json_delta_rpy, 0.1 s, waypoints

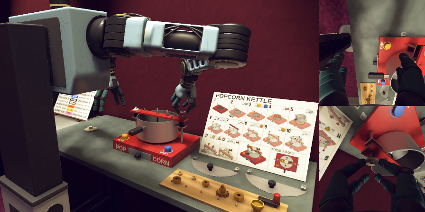R 468 -196 1038, 36 37 -86, -70 71 1, 24, tips 19 -19 132, 19 21 131, -19 13 129, -19 -13 129. L 286 65 1052, 0 0 -100, 100 0 0, 112, tips 19 66 131, 19 -66 131, -19 -66 131, -19 66 131. Base. Camera -400 -687 1301, 79 56 -25, 57 -82 -1

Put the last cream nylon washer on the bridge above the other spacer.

{"right": {"position": {"x": 5.9, "y": 5.0, "z": -7.7}, "rotation": {"roll": 0.4, "pitch": -0.5, "yaw": -0.1}, "grip": 0.08, "thumb": {"thumb_x": 0.0, "thumb_y": 2.9, "thumb_z": -0.9}, "index": {"index_x": 0.0, "index_y": -3.6, "index_z": -1.0}, "middle": {"middle_x": 0.0, "middle_y": 2.4, "middle_z": 1.0}, "ring": {"ring_x": 0.0, "ring_y": -1.1, "ring_z": 0.3}}, "left": {"position": {"x": -0.2, "y": 0.2, "z": 0.1}, "rotation": {"roll": -0.1, "pitch": 0.2, "yaw": -0.3}, "thumb": {"thumb_x": 0.0, "thumb_y": -0.4, "thumb_z": 0.2}, "index": {"index_x": 0.0, "index_y": 0.4, "index_z": 0.2}, "middle": {"middle_x": 0.0, "middle_y": 0.1, "middle_z": 0.1}, "ring": {"ring_x": 0.0, "ring_y": -0.1, "ring_z": 0.2}}, "base": {"forward": 0.3, "left": -0.2, "turn_left": 0.0}}
